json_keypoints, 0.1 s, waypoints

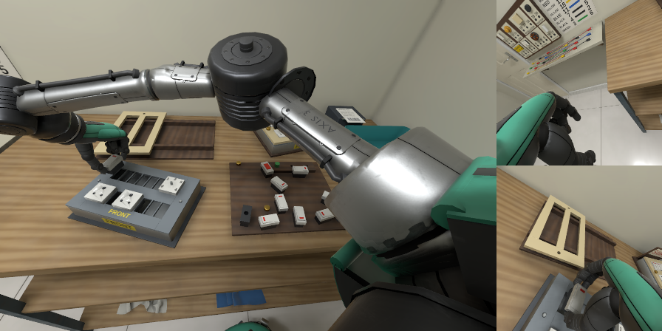R 600 1 89, 0 1 -100, 68 -74 -1, 41, tips 16 20 125, 24 76 125, 6 75 125, -10 43 56, -22 42 51. L 422 521 194, 0 0 -100, -100 0 0, 33, tips 15 -13 124, 15 -80 126, 6 -43 74, -10 -40 66, -21 -39 60. Base. Head -35 37. Camera 133 -50 435, 56 -46 -68, -57 -82 8
{"right": {"points": [599.9, -1.0, 208.5, 579.0, 23.1, 88.9, 620.1, -21.6, 88.1], "thumb": [16.1, 19.6, 124.6], "index": [24.0, 75.5, 125.1], "middle": [6.5, 75.1, 125.2], "ring": [-9.9, 43.0, 56.1], "little": [-22.0, 42.1, 50.9]}, "left": {"points": [422.1, 521.2, 314.4, 395.7, 520.9, 194.3, 449.2, 520.8, 194.4], "thumb": [15.3, -13.4, 124.2], "index": [15.0, -80.3, 125.5], "middle": [6.0, -43.4, 74.1], "ring": [-9.7, -40.4, 66.1], "little": [-21.3, -39.1, 59.6]}, "base": [0.0, 0.0, 0.000], "head": [-0.617, 0.641]}

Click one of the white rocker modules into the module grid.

{"right": {"points": [599.0, -2.1, 188.9, 582.5, 16.9, 69.3, 614.1, -16.8, 68.5], "thumb": [17.2, 30.8, 123.0], "index": [23.6, 70.5, 124.4], "middle": [6.1, 69.0, 123.3], "ring": [-10.1, 42.8, 56.0], "little": [-21.5, 41.7, 51.2]}, "left": {"points": [422.7, 520.0, 314.6, 396.1, 519.8, 194.6, 450.0, 519.7, 194.7], "thumb": [15.3, -12.9, 124.2], "index": [14.9, -81.1, 125.2], "middle": [6.0, -43.6, 74.6], "ring": [-9.7, -40.4, 66.7], "little": [-21.1, -39.0, 60.1]}, "base": [-0.1, -0.5, 0.000]}
